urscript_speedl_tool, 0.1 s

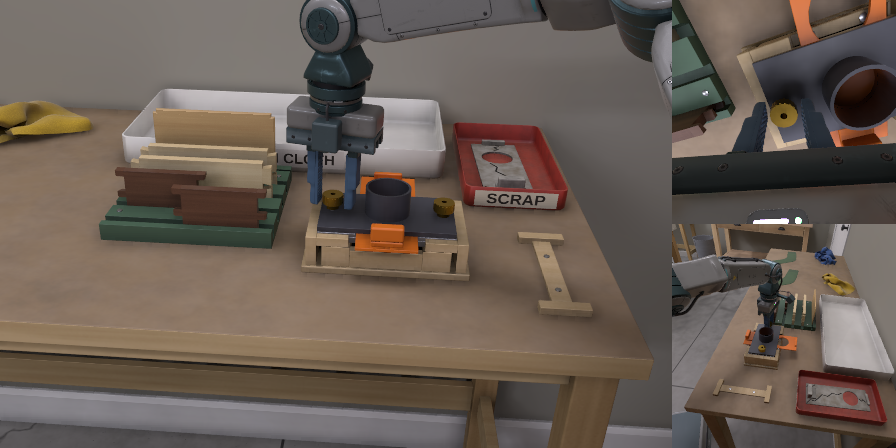R 5 418 863, -1 100 1, 96 1 -29, 34. Camera 496, 1 47 88, 100 -2 0

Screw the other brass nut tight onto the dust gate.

speedl(in_tool([0.000, -0.005, -0.002, 0.02, -0.02, -1.17]), a=5)
rq_move(176)
